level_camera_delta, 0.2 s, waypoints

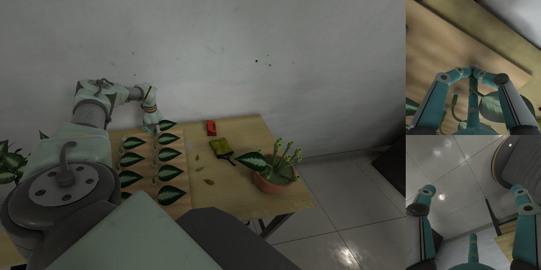R 476 499 -183, 0 100 0, -65 0 76, 142, tips 0 -82 147, 71 41 147, -71 41 147. L -255 646 639, -6 100 -1, 34 3 94, 6, tips 0 8 146, 11 -7 146, -10 -6 146. Base. Head 40 46. Camera 699, 0 72 69, 100 0 0

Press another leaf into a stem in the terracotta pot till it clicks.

R500500500500500500500 L500493499500500500494t500485492i482510489m517510489 B500500500
